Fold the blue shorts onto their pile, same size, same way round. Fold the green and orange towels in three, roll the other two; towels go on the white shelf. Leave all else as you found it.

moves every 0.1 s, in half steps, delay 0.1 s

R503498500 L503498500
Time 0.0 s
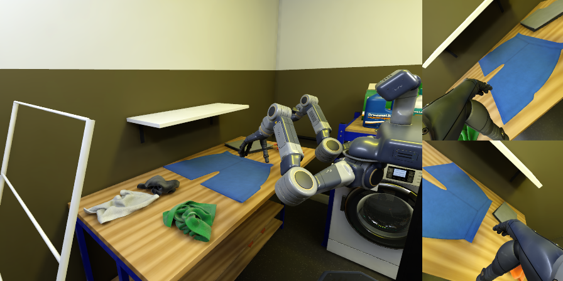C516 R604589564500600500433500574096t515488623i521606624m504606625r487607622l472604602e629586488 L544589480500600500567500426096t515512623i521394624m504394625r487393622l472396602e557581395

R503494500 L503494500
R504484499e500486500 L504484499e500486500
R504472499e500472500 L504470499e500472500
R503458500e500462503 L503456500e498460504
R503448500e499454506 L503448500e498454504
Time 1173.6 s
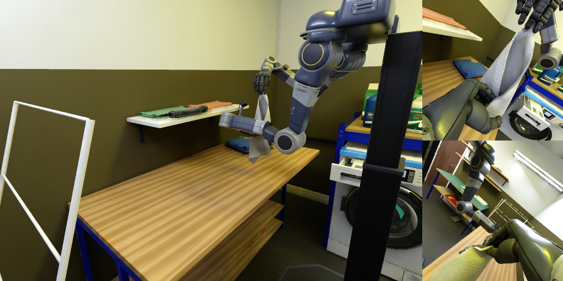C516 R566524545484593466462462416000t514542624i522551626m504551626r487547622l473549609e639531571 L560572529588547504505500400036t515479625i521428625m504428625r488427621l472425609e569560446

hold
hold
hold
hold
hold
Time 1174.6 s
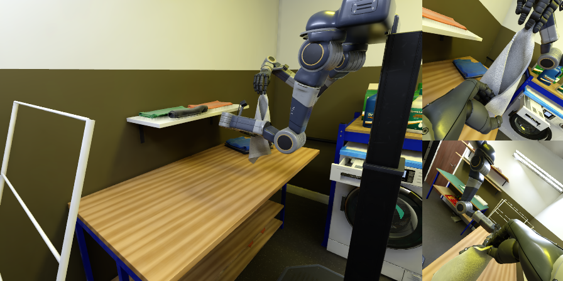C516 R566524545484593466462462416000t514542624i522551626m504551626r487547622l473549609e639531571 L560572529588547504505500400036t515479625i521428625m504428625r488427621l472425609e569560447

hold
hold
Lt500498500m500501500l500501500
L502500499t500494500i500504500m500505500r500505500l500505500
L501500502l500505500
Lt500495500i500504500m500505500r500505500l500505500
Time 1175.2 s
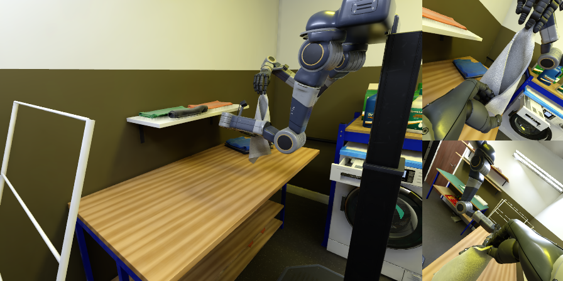C516 R566524545484593466462462416000t514542624i522551626m504551626r487547622l473549609e639531571 L560572529588547504505500400028t515474625i521431625m504432625r488431621l472429609e569560447

L503498500t500495500i500504500m500505500r500505500l500505500
L503500500t500495500i500504500m500505500r500505500l500505500
L503500500t500496500i500504500m500505500r500505500l500505500
L503500500t500495500i500504500m500505500r500505500l500505500
L502500503t500495500i500504500m500505500r500505500l500505500
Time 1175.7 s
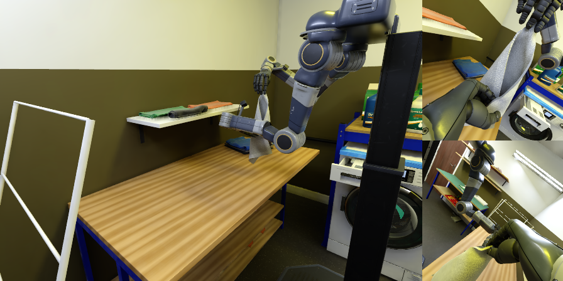C516 R566524545484593466462462416000t514542624i522551626m504551626r487547622l473549609e639531571 L561572530588547504505500400014t515467625i521437625m504439625r488438622l472437609e569560447

Lt500495500i500504500m500505500r500505500l500505500
L503498500t499495500i500504500m500505500r500505500l501505500
L503500500t499495500i500504500m500505500r500505500l501505500
L503500500t500495500i500504500m500505500r500505500l500505500
L501500502t500493500i500505500m500506500r500505500l500505500
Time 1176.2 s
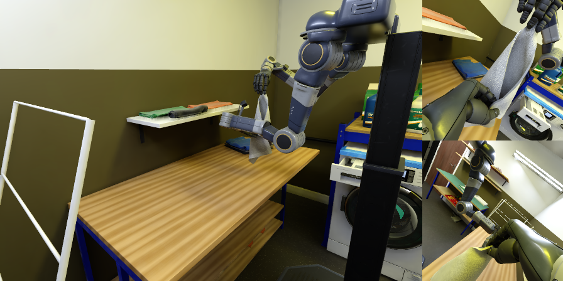C516 R566524545484593466462462416000t514542624i522551626m504551626r487547622l473549609e639531571 L561572531588547504505500400003t515462625i521442626m504446626r488446622l472445609e569560447

L501498502t500492499i500506500m500507499r500505500l500505500
Lt500497498i500507499r500505500l500505500
Li500509498m500504498
Li500509498
hold
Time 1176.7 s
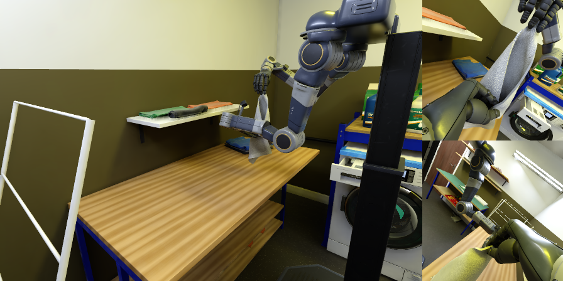C516 R566524545484593466462462416000t514542624i522551626m504551626r487547622l473549609e639531571 L561572531588547504505500400002t515466626i522448626m504450626r488453622l472451609e569560448

Lt501483495i499506497m501505498
Lt503472490i498511495m501507496
Lt504464485i498515493m501510495
Lt504466485
hold
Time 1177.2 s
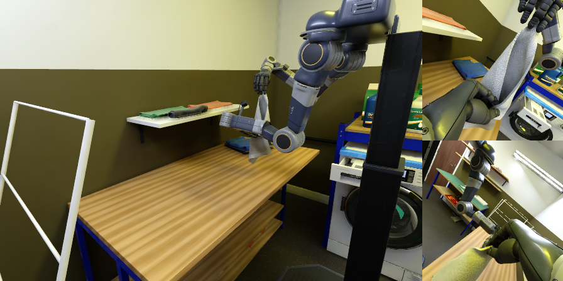C516 R566524545484593466462462416000t514542624i522551626m504551626r487547622l473549609e639531571 L561572531588547504505500400000t515461625i527450625m505450626r488453622l472451609e569560448

Li493512494
hold
hold
Li494513494
hold
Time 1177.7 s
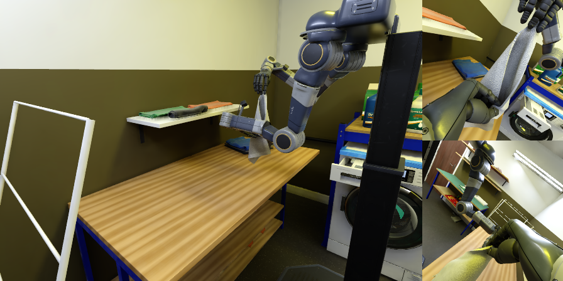C516 R566524545484593466462462416000t514542624i522551626m504551626r487547622l473549609e639531571 L561572531588547504505500400000t514461625i526450625m505450626r488453622l472451609e569560448

hold
hold
hold
hold
hold
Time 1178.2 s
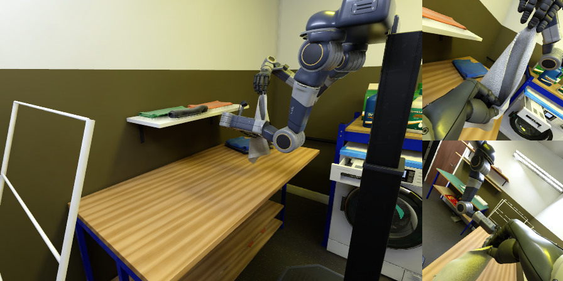C516 R566524545484593466462462416000t514542624i522551626m504551626r487547622l473549609e639531571 L561572531588547504505500400000t514461625i526450625m505450626r488453622l472451609e569560448

hold
hold
hold
hold
R502496499500504500500 L498494494500498503500
R503492500500510500500 L494488492500494507500
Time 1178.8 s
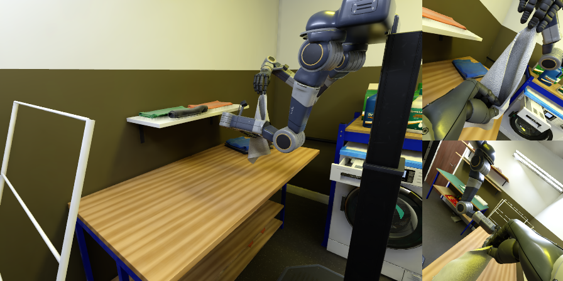C516 R565524545484593466462462416000t514542624i522551626m504551626r487547622l473549609e640532571 L561572531588547504505500400000t514461625i526450625m505450626r488453622l472451609e569560447

R504490502498516501500 L490482487501492512500
R505488504498520501500 L488476484501490512500
R505488504498522501500 L485472484501488514500
R504488505500524503500 L483472483500486517500
R502490503500526503500 L483470483500486517500
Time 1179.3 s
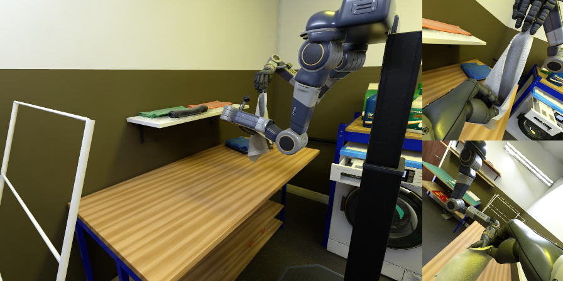C516 R566521547477592468448461424000t514542624i522551626m504552626r487547622l473549609e644535569 L557566529581557513514502401000t514461625i526450625m505450626r488453622l472451609e571561444

R502490503498526501500 L483470483502488516500
R502492503498526501500 L484472485502488516500
R502494503498526501500 L484474485502488516500
R504498502498524504500e523514488 L484474485500488517500
R503500500498524504500 L485474484500486517500
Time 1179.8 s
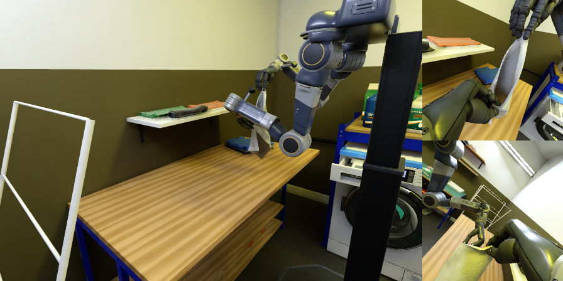C516 R566519548469591473431459440000t514542624i522551626m504552626r487547622l473549609e650539566 L552559525569569523526506404000t514461625i526450625m505450626r488453622l472451609e573562442

R503500500498526501500 L486474485502486516500
R501498502498526501500 L486474485501488514500
R501498502500526503500 L485474486499488516500
R501500502498526501500 L486474488500488517500
R500500500498524501500 L488476487502488516500
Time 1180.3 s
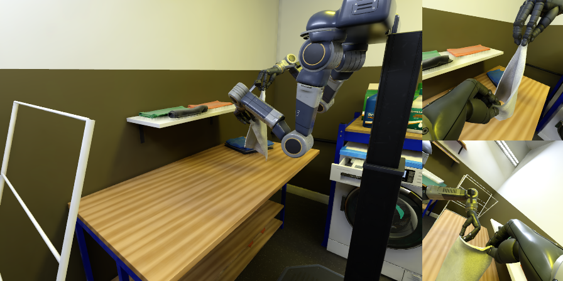C516 R566520550461590481420456459000t515542624i522551626m504552626r487547622l473549609e654543561 L546553522554579531537511408000t514460625i526450625m505450626r488453622l472451609e574562440

R500498500500524503500 L488478487502486516500
R502500499500526503500 L486478488500486517500
R500502497498526501500 L489480488500488517500
R499504498498526501500 L489480488502488516500
R499506498498526501500 L489482488502488516500
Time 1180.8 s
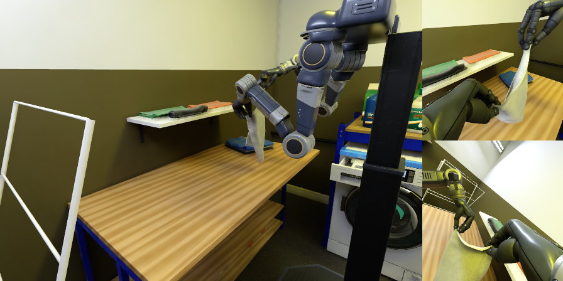C516 R565520551456589489413455480000t515542624i522551626m504552626r487547622l473549609e656548556 L542547519536585538546519413000t514460625i526450625m505450627r488453622l472451609e575562439

R499508498498524501500 L487482490500488517500
R499512498500524503500 L487482490500486517500
R499514498500526503500 L489484488500486517500
R499512498498526501500 L489484488500488517500
R499512498498526501500e502516469 L490484490502488516500
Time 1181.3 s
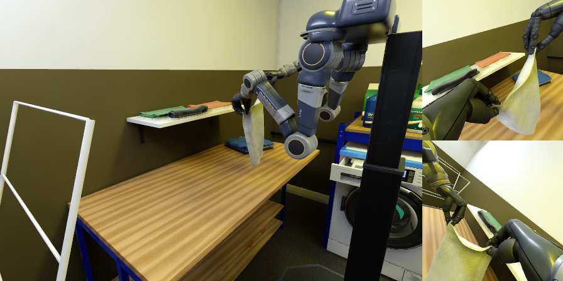C516 R565523551453588499412453503000t515542624i522551626m504552626r487547622l473549609e656554547 L537543517517589541552527419000t514460625i526450625m505450627r488453622l472451609e577563437

R498514497498526501500e501518464 L488486491502486516500
R499516498500526503500e497520460 L488486491500486517500
R499516496500524503500 L491486492500488517500
R498516497498524501500 L491488492502488516500
R498516497498526501500 L490488493502486516500
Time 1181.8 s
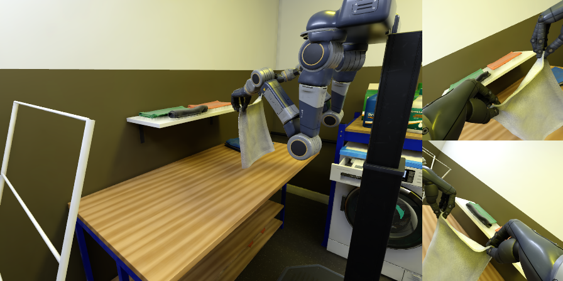C516 R564528552452587509416451524000t515542624i522551626m504552626r487547622l473549609e656559536 L533539515497590543557537427000t514460625i526450625m505450626r488453622l472451609e579563435

R496518495500526503500 L490488493500486517500
R503500500500500500500 L504502499500504497500
R502500499
hold
hold
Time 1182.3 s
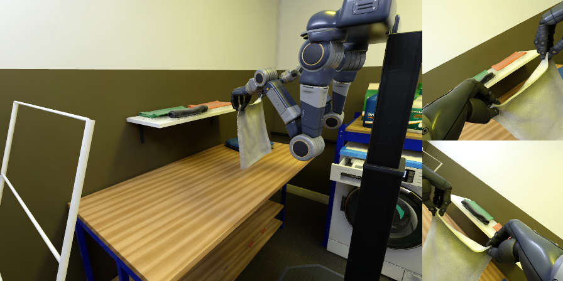C516 R563529552452587511418451529000t515542624i522551626m504551626r487547622l473549609e655559535 L533538515493590544557539428000t514460625i526450625m505450626r488453622l472451609e580563434

hold
hold
hold
hold
hold
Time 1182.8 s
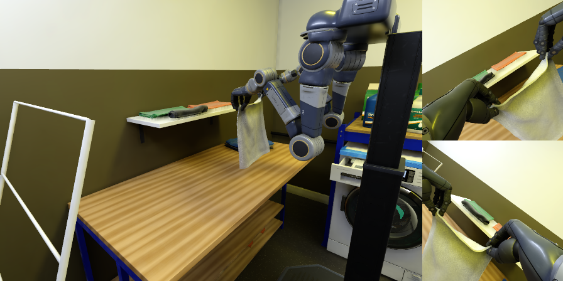C516 R563528552452587511417451528000t515542624i522551626m504551626r487547622l473549609e655559535 L533538515493590544557539428000t514460625i526450625m505450626r488453622l472451609e580563434

hold
hold
hold
hold
hold
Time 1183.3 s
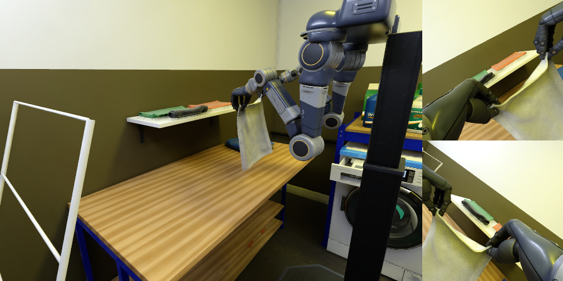C516 R563528552452587511417451528000t515542624i522551626m504551626r487547622l473549609e655559535 L533538515493590544557539428000t514460625i526450625m505450626r488453622l472451609e580563434

hold
hold
hold
hold
hold
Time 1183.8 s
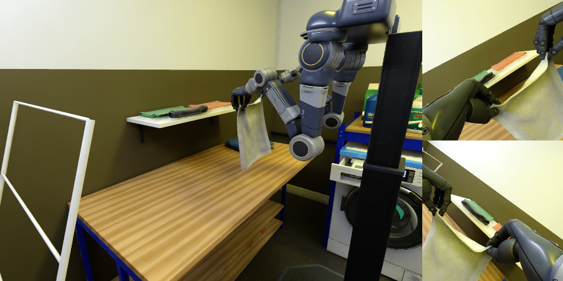C516 R563529552452587511417451528000t515542624i522551626m504551626r487547622l473549609e655559535 L533538515493590544557539428000t514460625i526450625m505450626r488453622l472451609e580563434

hold
hold
hold
hold
hold
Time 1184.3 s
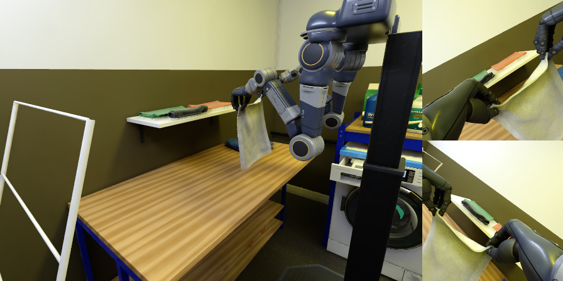C516 R563529552452587511417451528000t515542624i522551626m504551626r487547622l473549609e655559535 L533538515493590544557539428000t514460625i526450625m505450626r488453622l472451609e580563434

hold
hold
hold
hold
hold
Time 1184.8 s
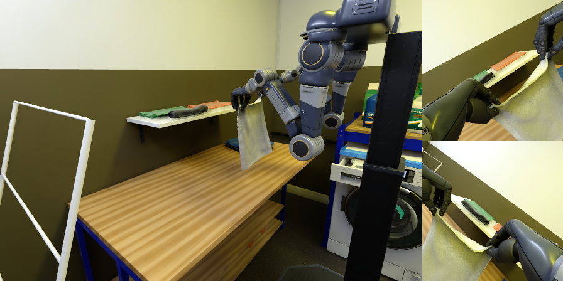C516 R563529552452587511417451528000t515542624i522551626m504551626r487547622l473549609e655559535 L533538515493590544557539428000t514460625i526450625m505450626r488453622l472451609e580563434

hold
hold
hold
hold
hold
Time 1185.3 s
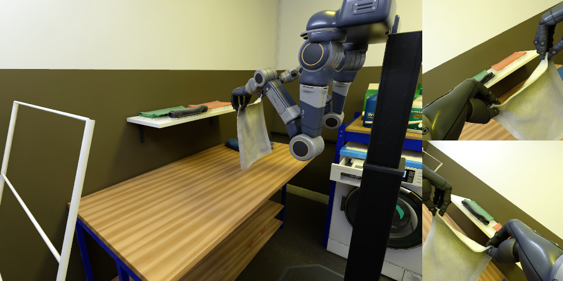C516 R563529552452587511417451528000t515542624i522551626m504551626r487547622l473549609e655559535 L533538515493590544557539428000t514460625i526450625m505450626r488453622l472451609e580563434

hold
hold
hold
R502502499500504500500 L499498498500498500500
R502504499500506500500 L499498498500496503500
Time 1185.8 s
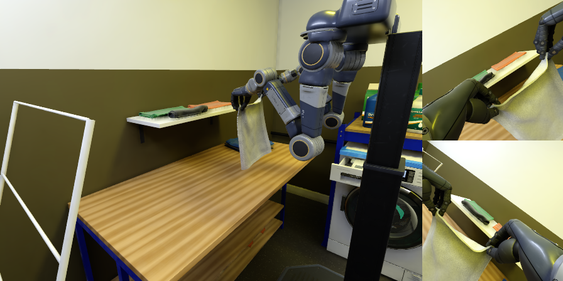C516 R563529552452587511418451529000t515542624i522551626m504551626r487547622l473549609e655559534 L532538515493590544557539428000t514460625i526450625m505450626r488453622l472451609e580563434

R499508498500508500500 L496498498499496506500
R497510500500510500500 L495498496499496506500
R497512500499512498500 L493498498499494506500
R497514500497512500500 L493498498500494507500
R496514501497512500500 L493498498499494508500
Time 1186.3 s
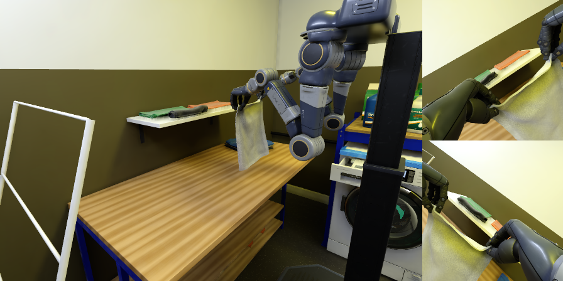C516 R562531552454588515420452537000t515542624i522551626m504552626r487547622l473549609e655561529 L530538515487590543559542431000t514460625i526450625m505450626r488453622l472451609e580563434

R497512502500514500500 L493496498499494508500
R498512501500514500500 L493496498499494508500
R497514500499512498500 L492498496498492507500
R498512501499512498500 L492498496499492506500
R500510503500512500500 L493498498499494506500
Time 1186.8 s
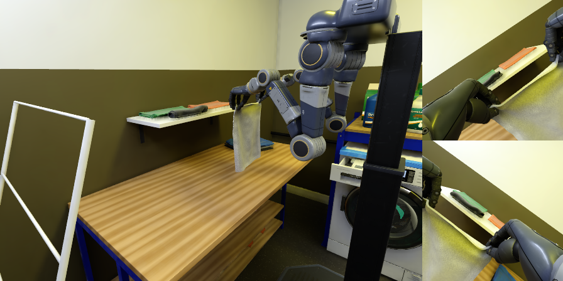C516 R561536553456588519425453546000t515542624i522551626m504552626r487547622l473549609e654562525 L528537514478589540560545434000t514460625i526450625m505449627r488453622l472451609e580563433

R498508501500508500500 L494500499499496506500
R500506500500506500500 L496498498
L498498497500498503500
R503500500
L499500496
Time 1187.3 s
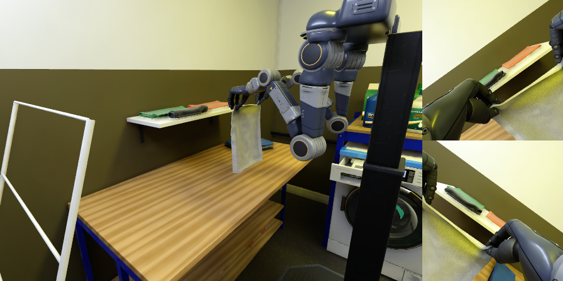C516 R560537553457588521428453551000t515542624i522551626m504552626r487547622l473549609e654562523 L526537515474588539560547435000t514460625i526449625m505449627r488453622l472451609e581563433

hold
hold
hold
hold
hold
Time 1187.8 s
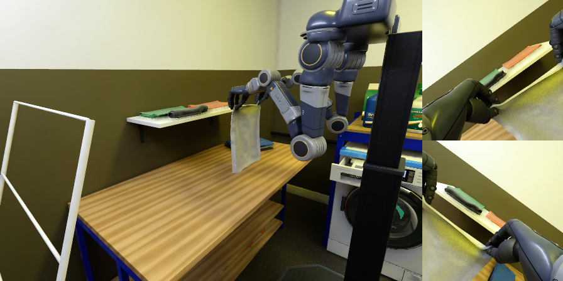C516 R560537553457588521428453551000t515542624i522551626m504552626r487547622l473549609e654562523 L526537515474588539560547435000t514460625i526449625m505449627r488453622l472451609e581563433

hold
hold
hold
hold
hold
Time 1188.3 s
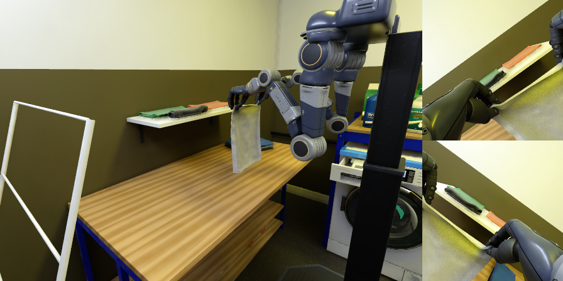C516 R560537553457588521428453551000t515542624i522551626m504552626r487547622l473549609e654562523 L526537515474588539560547435000t514460625i526449625m505449627r488453622l472451609e581563433

hold
hold
hold
hold
hold
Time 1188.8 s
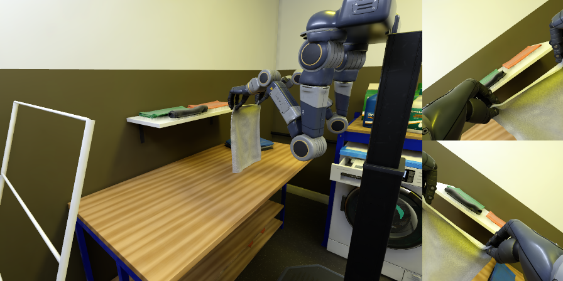C516 R560537553457588521428453551000t515542624i522551626m504552626r487547622l473549609e654562523 L526537515474588539560547435000t514460625i526449625m505449627r488453622l472451609e581563433

hold
hold
hold
hold
hold
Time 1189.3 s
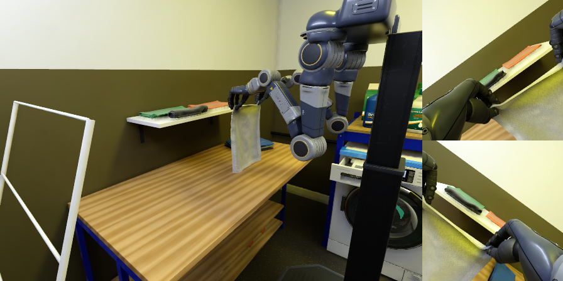C516 R560537553457588521428453551000t515542624i522551626m504552626r487547622l473549609e654562523 L526537515474588539560547435000t514460625i526449625m505449627r488453622l472451609e581563433

hold
hold
hold
hold
hold
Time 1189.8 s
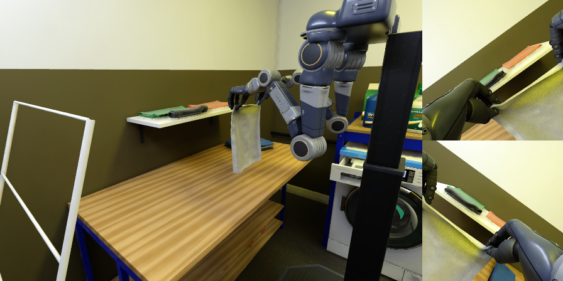C516 R560537553457588521428453551000t515542624i522551626m504552626r487547622l473549609e654562523 L526537515474588539560547435000t514460625i526449625m505449627r488453622l472451609e581563433

hold
hold
hold
R512502493 L510502487
R521508485499502498500 L520508480499500498500
R529512476 L527512473
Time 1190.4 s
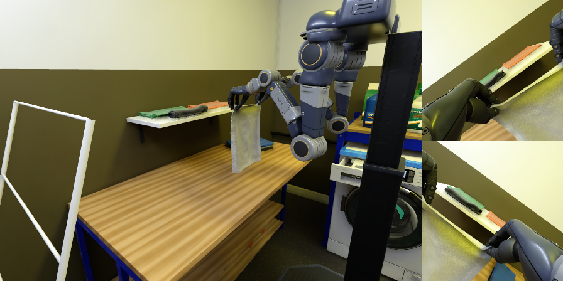C516 R562538552458588520428453551000t515542624i522551626m504552626r487547622l473549609e655563517 L528538514474588539561546435000t514460625i526449625m505449627r488453622l472451609e583563430

R534516472500500497500 L532516469498500497500
R534518472499500496500 L532520469496500498500
R531522477498500497500 L528524474496500498500
R524526482498500497500 L522526479496500498500
R519526486499500496500e510476426 L518526484498500497500
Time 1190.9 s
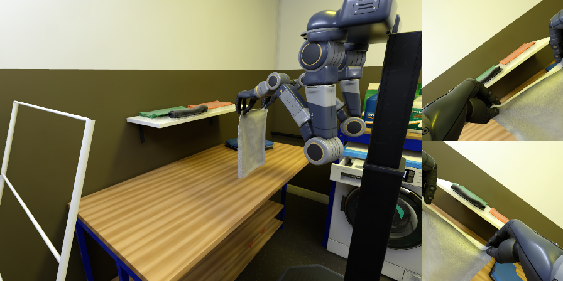C516 R569544545460590519427456552000t515542624i522551626m504552626r487547622l473549609e658559488 L535544507476590537562543434000t514460625i526449625m505449627r488453622l472451609e590562419

R514524492499500496500e508480447 L513526488498500497500
R510524497498500497500 L507526492496500498500
R503526500 L500526497
R495530506 L495528504
R488530514 L486530511
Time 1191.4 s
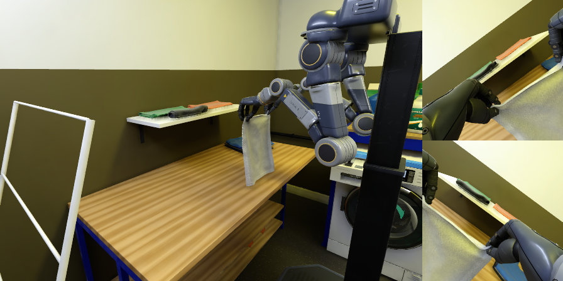C516 R571551544462591517425459553000t515542624i522551626m504552626r487547622l473549609e660556478 L537551505478591535562541433000t514460625i526449625m505449627r488453622l472451609e594560413

R483528520 L479530515
R479528523 L476530518
R481528521 L477530517
R483526520 L479528515
R483526520 L479526515500500500500
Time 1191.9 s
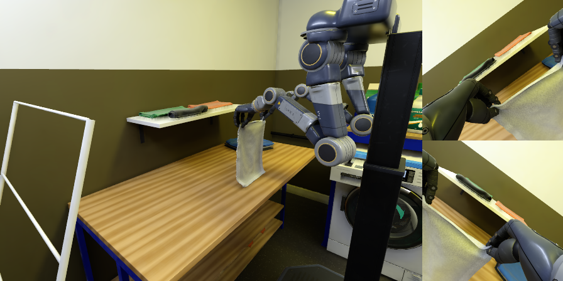C516 R565559549462591517425459553000t515542624i522551626m504552626r487547622l473549609e658558483 L532559510478591535562541433000t514460625i526449625m505449627r488453622l472451609e593561415

R481526519 L479526515
R481526519 L478526514
R481524521 L478526514
R481524521 L479526515
R481524521 L477526517
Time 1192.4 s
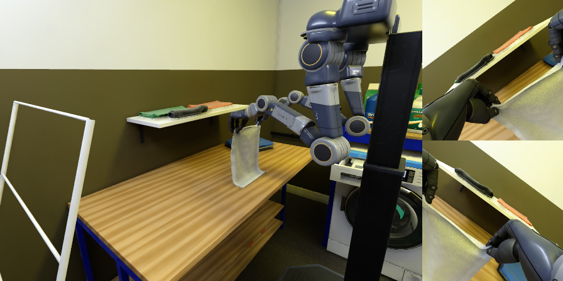C516 R560567554462591517425459553000t515542624i522551626m504552626r487547622l473549609e657560491 L526567515478591535562540433000t514460625i526449625m505449627r488453622l472451609e591562419

R480524520 L476526515
R481524519 L478526514
R483524520 L478524514
R483526520 L478526514
R481526521 L479526515
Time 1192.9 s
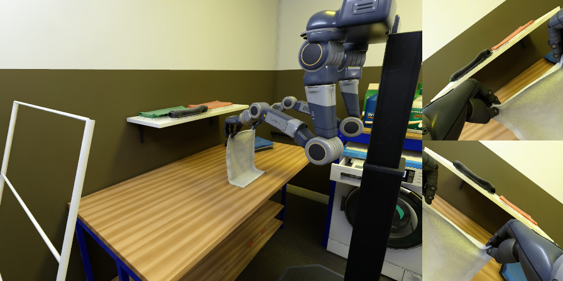C516 R554574559462591517425459553000t515542624i522551626m504552626r487547622l473549609e656562499 L520574520478591535562540433000t514460625i526449625m505449627r488453622l472451609e588563423

R481526521 L479526515501500502500
R483524520 L478526514
R483524520501500502500 L478526514
R483526520 L478526514
R483526520501502502500 L478526514503498500500
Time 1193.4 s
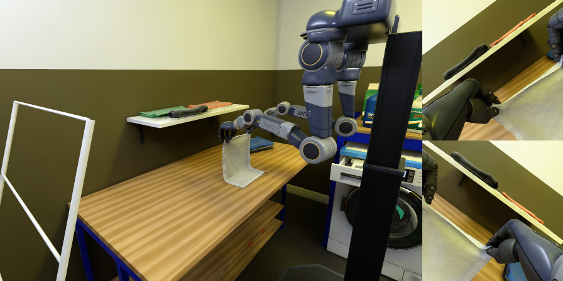C516 R548582564462591517425459552000t515542624i522551626m504552626r487547622l473549609e655563509 L514582526478591535562541433000t514460625i526449625m505449627r488453622l472451609e585563428

R483526520 L478528514
R481526521501500502500 L476526515501500502500
R481526521 L476526515
R481524519503500500500 L478526514501500502500
R483524520e494496542 L478526511501498502500
